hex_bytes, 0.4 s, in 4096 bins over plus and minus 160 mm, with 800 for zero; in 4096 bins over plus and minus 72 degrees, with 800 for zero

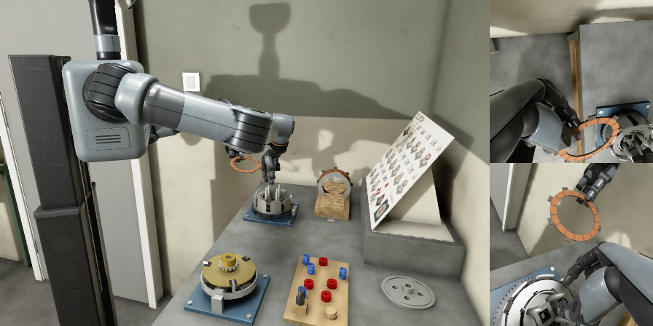R 84 401 1088, 3 99 -14, -21 14 97, 13, tips 17 26 124, 25 67 125, 6 43 75, -13 40 67. L -21 365 1265, 27 32 -91, 9 -95 -31, 0, tips 16 -41 123, 24 -55 124, 6 -54 124, -14 -43 56. Base. Camera 524, 0 30 95, 100 1 0

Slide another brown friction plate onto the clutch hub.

80582F972800800800DD7800800800800800800800800800800800800800800800800800800FFF800800800800800800800800800800800800800800800
